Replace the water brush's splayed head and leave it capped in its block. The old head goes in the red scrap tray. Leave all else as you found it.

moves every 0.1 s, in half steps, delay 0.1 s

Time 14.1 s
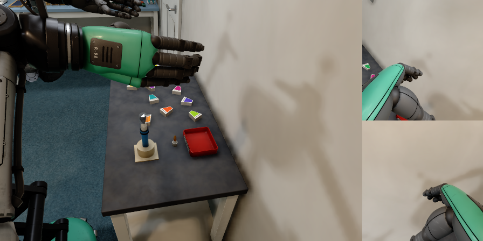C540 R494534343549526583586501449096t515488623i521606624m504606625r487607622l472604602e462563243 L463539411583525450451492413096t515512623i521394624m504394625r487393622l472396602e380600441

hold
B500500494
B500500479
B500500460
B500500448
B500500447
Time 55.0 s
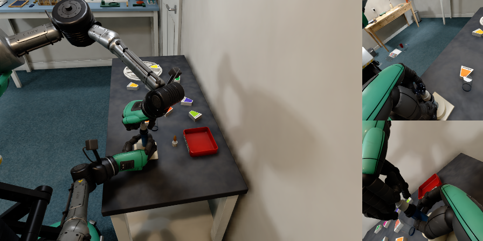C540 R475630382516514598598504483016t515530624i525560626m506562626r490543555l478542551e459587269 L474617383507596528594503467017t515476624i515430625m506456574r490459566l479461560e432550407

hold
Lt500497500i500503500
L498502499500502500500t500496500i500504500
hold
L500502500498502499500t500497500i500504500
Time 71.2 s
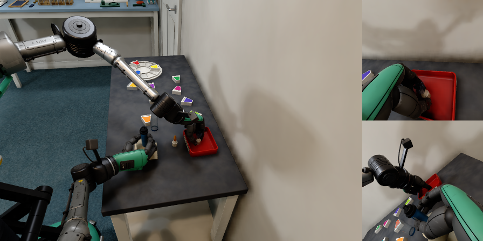C540 R475630382516514598598505483016t514530624i523560625m505561625r490543555l478542551e459588269 L521645396522596483433503426008t516469624i516437625m507456563r490458556l478458551e425566425

L492432498502494501500t499511500i499489500m500501505r500501502l500501503e492466505
L464434494504462505500t499516501i499484501m499500506r500501506e501456491
L434452490507428511500i500487500m499500506r500501505l501502505e518466471
L416476488508412514500m500500506l501501503e527480460
L416494488508414514500t500503500i500497500r500500502e532496456
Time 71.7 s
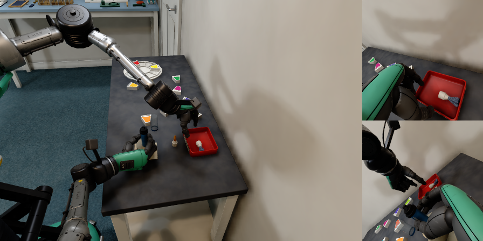C540 R475630382516514598598505483016t514530624i523560625m505561626r490543555l478542551e459588269 L511631395522597493460503408032t515486624i515421625m506456570r490459561l478460555e424558424

L437514492504438512500r500500502l500500502e524508468
L461524495502464508500m500500501r500500502
L484520499r500500502
Lr500500502l501500502
hold
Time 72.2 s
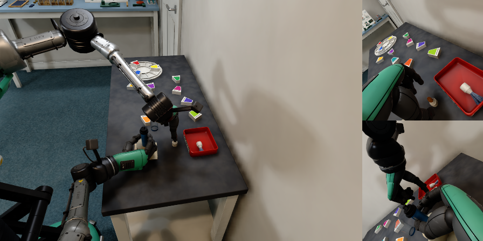C540 R475630382516514598598505483016t514530624i523560625m505561625r490543555l478542551e459588269 L500634394516599503497504400035t515487624i515419626m507456574r490459564l478461558e429559418

Rt502527490i498484493 Lr500500501
L498502499t500497500i500503500
L498512499t500495500i500505500
L498526499500498500500i500505500
L498544499t500496500i500505500
L498554499t500496500i500506500
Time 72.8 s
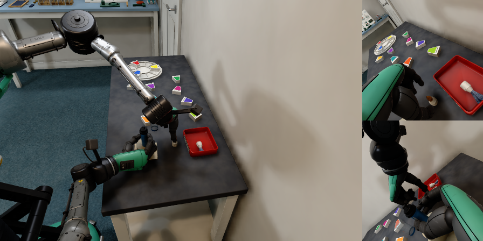C540 R475630382516514598598505483016t515530624i525560625m505561626r490543555l478542551e459588269 L499636394516599503497504400029t515483624i515423626m507456574r490459566l479461559e429560417

L500550500t500496500i500506500
L500536500t500496500i500506500
L499518502t500496500i500506500
Lt500496500i500506500
L500500500t500496500i500506500
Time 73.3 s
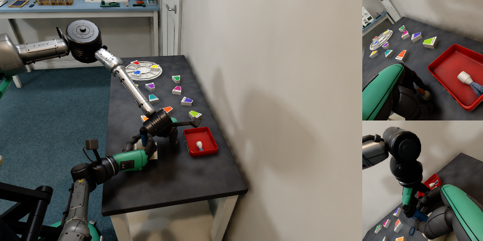C540 R475630382516514598598505483016t515529624i525560625m505561626r490543555l478542551e459588269 L499647394515599503498504400019t515478624i515432626m507456574r490459566l479461559e431566416

Lt500496500i501506500
Lt500495500i501506500
Lt500495500i501506500
Lt500495500i501506500
Lt500498499i500504499
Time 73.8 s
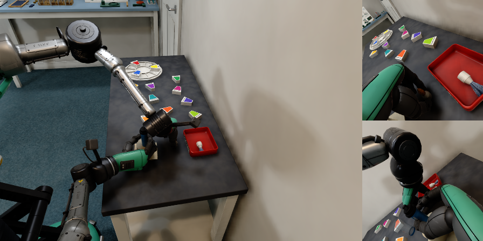C540 R475630382516514598598505483016t515529624i525560625m505561626r490543555l478542551e459588269 L499647394516599503498504400008t515472625i516441626m507456574r490459566l479461559e431566416

Lt500492497i501509496m500500499r500500499l500500499
Lt501485495i502514494m500500497r500500497l500500497
Lt502483495i503515494
Lm500500497r500500497l501499497
Lm500500497r500500497
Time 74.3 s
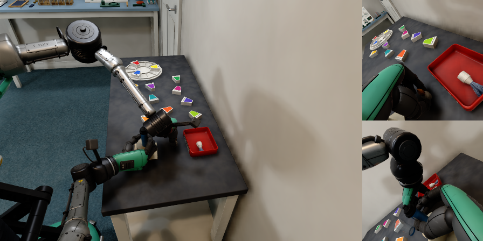C540 R475630382516514598598505483016t515529624i525560625m505561626r490543555l478542551e459588269 L499647394516599503498504400006t515471624i516443625m507456571r490459563l479461557e431566416

Lm500500497l501499498
Lm500500497r500500497l500500498
hold
L500496500m500500497r500499497l500500498
L500484500e496484502
